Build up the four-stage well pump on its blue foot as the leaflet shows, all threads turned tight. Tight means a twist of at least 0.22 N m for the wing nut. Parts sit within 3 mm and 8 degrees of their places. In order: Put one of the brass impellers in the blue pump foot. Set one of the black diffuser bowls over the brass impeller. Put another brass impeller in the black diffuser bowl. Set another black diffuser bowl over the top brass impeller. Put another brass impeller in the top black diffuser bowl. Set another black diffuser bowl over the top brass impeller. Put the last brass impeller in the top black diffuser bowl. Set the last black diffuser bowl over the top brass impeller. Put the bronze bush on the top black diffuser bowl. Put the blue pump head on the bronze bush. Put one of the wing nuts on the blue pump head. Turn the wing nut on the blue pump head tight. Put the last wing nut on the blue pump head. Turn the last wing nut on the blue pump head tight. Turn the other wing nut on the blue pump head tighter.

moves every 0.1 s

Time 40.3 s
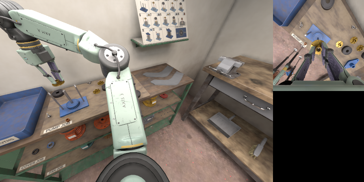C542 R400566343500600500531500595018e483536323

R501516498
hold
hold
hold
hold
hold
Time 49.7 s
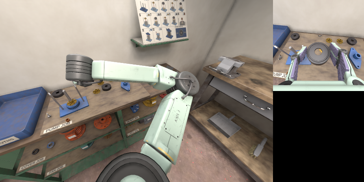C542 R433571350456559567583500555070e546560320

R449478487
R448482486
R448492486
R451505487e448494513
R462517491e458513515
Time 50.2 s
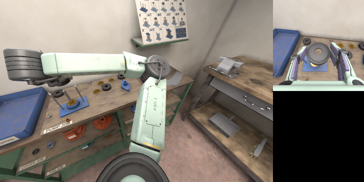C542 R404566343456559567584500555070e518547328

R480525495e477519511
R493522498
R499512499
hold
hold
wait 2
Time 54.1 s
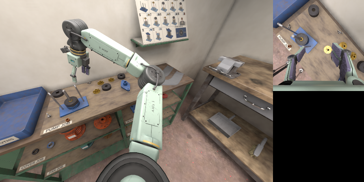C542 R420576365467594506521501598080e516559332

R516535537499477482500
R513543529500477482500e475499503
R509549520502479483500e479501503
R506549513503481484500
R504543506503485488500
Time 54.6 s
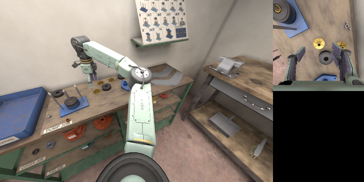C542 R425599377495600498483501599080e504561334

R502530502502490492500
R501516500502495496500
R500506500501498498500
hold
hold
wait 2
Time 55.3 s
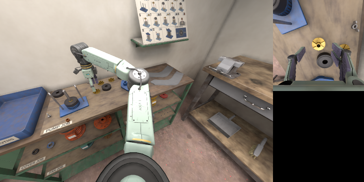C542 R425605377500600500477500597080e502563334

R499509500500501500460
R499518500500501500460
R499520500500500500460
R499514500500500501460
R500508500500500500460
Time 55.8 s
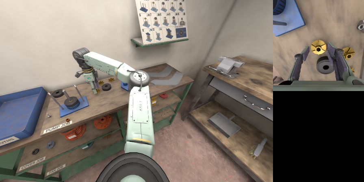C542 R425612377500600500477500597052e503567335

R501503500500500500460
R500500500500500500462
hold
hold
hold
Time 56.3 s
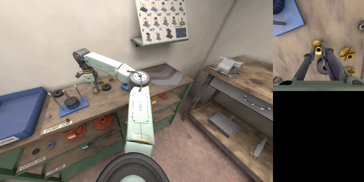C542 R425612377500600500477500597019e503567335

R500485500500502500500
R500469500500504500500
R500455499501506500500e495467493
R499451498500509500500e492464491
R497446496500511500500
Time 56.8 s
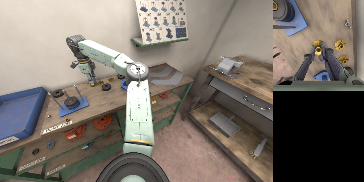C542 R425593376500600500488500599018e501556333

R494449492500512500500
R489451486500513500500
R485456479500514500500
R479463471500514500500
R475472466500513500500
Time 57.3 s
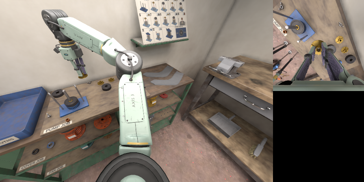C542 R417570366499600500512500599018e493543328

R471482461500512500500
R470490459499512500500
R469498457499512500500e483498497
R472503461500512500500e483502499
R479510471500510500500e490504500
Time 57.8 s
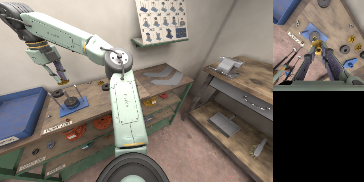C542 R402568345500600501533499594018e484540325

R488514483499507500500
R495511493
hold
hold
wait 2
R500500500
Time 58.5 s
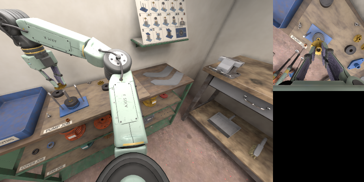C542 R400571343500600500537500593018e483541325

hold
hold
R500509499501500500500
R499517499
R499519500
R499516500
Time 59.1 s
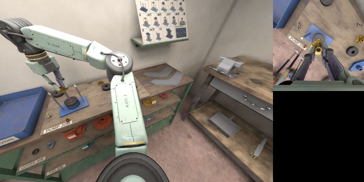C542 R400578342500600500537500593018e484543326

R500515500
R500519500
R500528500
R500537500
R500541500
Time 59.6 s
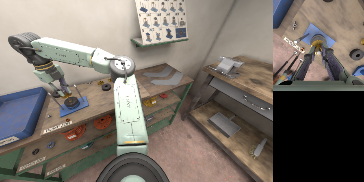C542 R400589342500600501537499593018e486548329

R500538500
R500533500
R500525500
R500517500
R500510500
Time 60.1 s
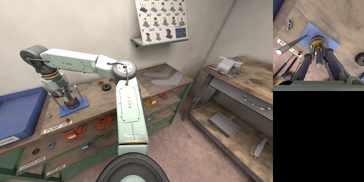C542 R400598343499600501537499593018e488553331

R500505500
R500501500
R500500500
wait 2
R500499500500500500540
R500499500500500500540
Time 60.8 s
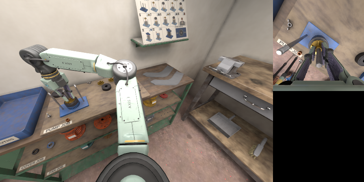C542 R400598342500600501537499593019e488552331

R500498500500500500540
R500496500500500500540
R500482500500500500540
R500466500500500500540
R499453500500500501535
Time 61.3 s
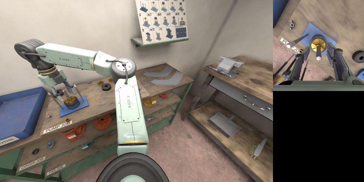C542 R400591342500600501537499593058e487549329

R500450501500501502500
R504458505502503504500
R511471511503505507500
R523484524505507510500
R534490536506509513500
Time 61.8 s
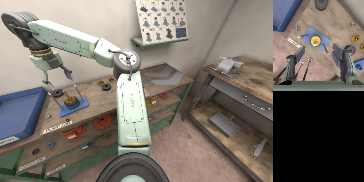C542 R404572347490599505543499590084e494541327

R540495541507510514500
R539498541508511515500
R536502539509511514500e555518498
R535505537509510514500
R534510536510510514500
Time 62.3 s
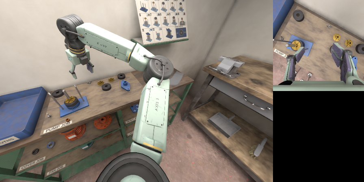C542 R424572368468592524559500581084e523548326

R531514533511510513500
R527520529511511512500
R525525526511511512500
R521531523512511512500
R517537519513510511500
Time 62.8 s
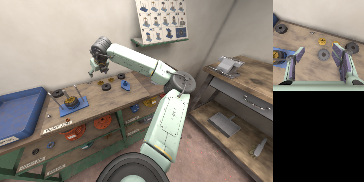C542 R438583383456576548574500568084e545562321

R513545514513510511500e528542489
R510548510513510510500e521547491
R505541506510508508500
R502532502508506506500
R501517501
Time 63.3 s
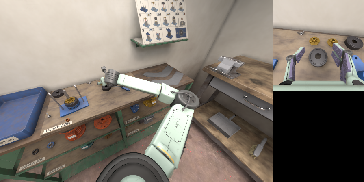C542 R442604387454557568583500556084e555583317

R500506500
hold
hold
hold
R499509500
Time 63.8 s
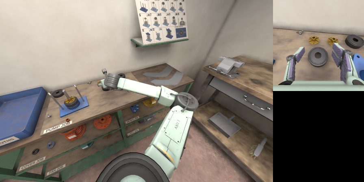C542 R442606387454555569583500555084e555585317

R499518499
R499520499
R500515500
hold
R500503500
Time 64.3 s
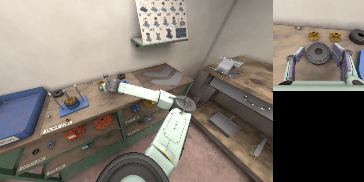C542 R442613387454556569583500555084e555590316

hold
hold
R500500500500500500477
hold
hold
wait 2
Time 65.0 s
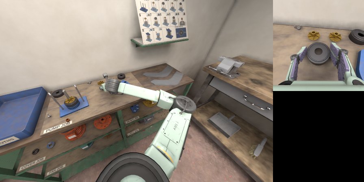C542 R442613387454556569583500555071e555590316

hold
hold
hold
R500491500
R500476500e500481502
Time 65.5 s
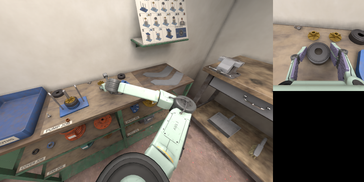C542 R442612387454555569584500555070e555590316

R499461499
R497450497
R492448492
R486449485
R479456477e486466507
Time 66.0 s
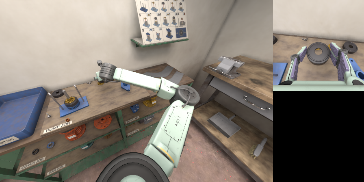C542 R439588384454556569584500555070e552574319

R473461471e480467509
R470468468
R468472465
R467477464
R466480463
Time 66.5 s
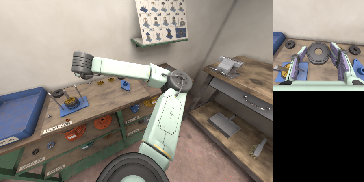C542 R425573369454556570584500555070e539559324

R465483462
R464485460
R465492461
R465501462e457492509
R473511470e462507511
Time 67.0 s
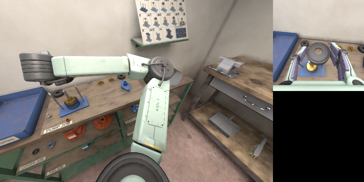C542 R405566347454556570584500555070e519549328

R483519482e476512509
R493519492e491509505
Re498505502
hold
hold
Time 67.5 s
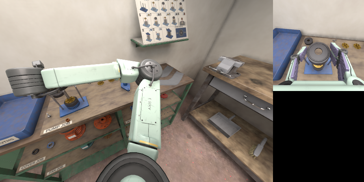C542 R401572342454556569583500555070e512552330

hold
hold
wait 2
R500514500
R500529500
R499544500
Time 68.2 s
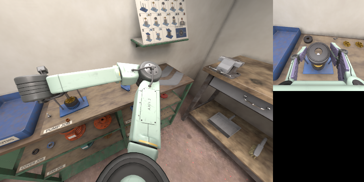C542 R401580342454555570583500555070e513555331

R500549500
R500544499
R500534499
R500521499
R500514500
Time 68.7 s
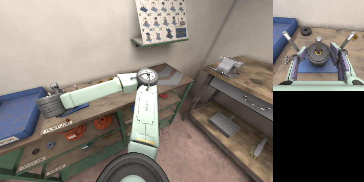C542 R400598342454555569583500555070e512564333

R501507500
hold
hold
hold
R500502500500500500510
hold
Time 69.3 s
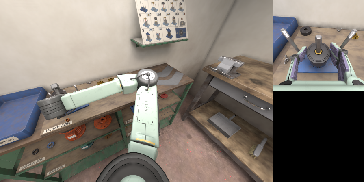C542 R400599342454555570583500555072e512565334

R500501501
R500496501
R500482500
R500468500
R500456500
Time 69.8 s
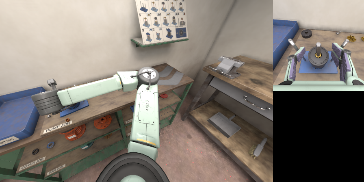C542 R400590342454555570583500555080e512562333

R500449500
R500452500498498499500
R501459501497496498500
R503475509494492495500
R506491518492489493500
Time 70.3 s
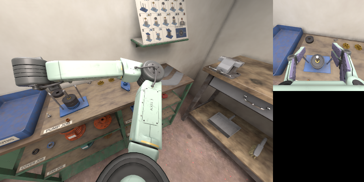C542 R401571344452562562579499562080e514554331

R511507531489485491500
R515516539488482489500
R518520545488481487500
R518521546488481486500
R518521545490481485500
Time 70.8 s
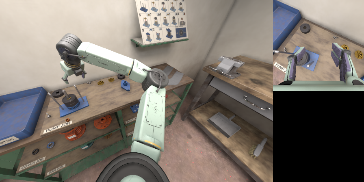C542 R409579365453583530555501583080e521563331

R518521545491481484500
R518521545493481483500
R519522548494480482500
R518522547495481482500
R518522545496481482500
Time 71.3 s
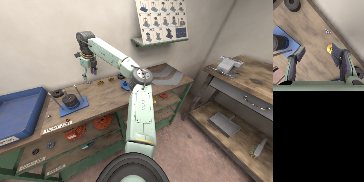C542 R419591389474597505523501597080e505563334

R517524541498482482500
R515526537500483482500
R512526527501486485500
R507524516501489488500
R504516508502494492500
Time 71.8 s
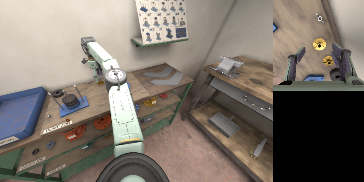C542 R425604403498600498498502600080e478562331

R501506504
hold
hold
hold
R500500500
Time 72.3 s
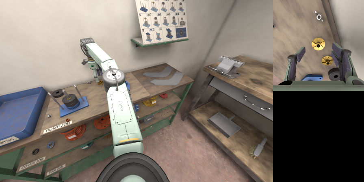C542 R425604403500600500497500600080e476563331

R500501500500499500460
R499507500500499500460
R499516500500500500460
R499520500500500500460
R500517500500500501460
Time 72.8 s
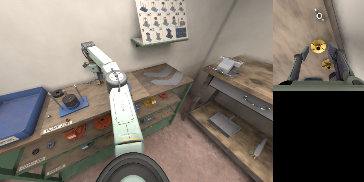C542 R425610403500600500496500600055e478565332

R500509499500500501460
R500503500500500500460
R499500500500500500468
hold
hold
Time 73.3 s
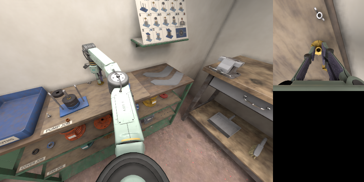C542 R425612403500600500497500600019e480567333

R500500500
hold
R498491495
R495477489500502500500
R491466479500504500500
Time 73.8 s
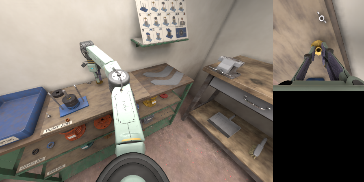C542 R424606400500600500499500600018e481565333

R488463469500505500500
R486464463499505500500
R485464462499506500500
R484464461499506500500
R485464462499506500500
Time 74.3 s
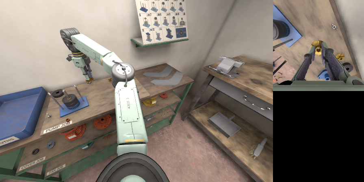C542 R416587381500600501508500600018e486556331

R484464461499506500500e496485495
R484465461499507500500
R483466460500507500500
R484467460500507500500
R483470459499507500500
